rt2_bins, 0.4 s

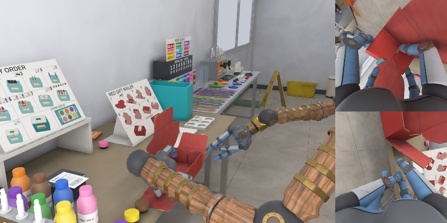R 618 -194 790, 71 39 -58, 61 -76 23, 0, tips 0 28 161, 32 5 190, -1 36 190, -32 3 190. L 707 118 814, 5 -84 -54, 0 54 -84, 98, tips 0 45 178, 78 1 182, 0 -73 179, -74 3 183. Base. Camera 265 1083 1377, 40 -87 -29, -91 -42 0

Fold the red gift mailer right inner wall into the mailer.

0 134 129 128 128 128 128 255 128 128 128 128 128 128 128 128 128 128 128 128 128 128 128 128 128 128 119 128 128 128 128 128 128 128 128 128 128 128 128 128 128 128
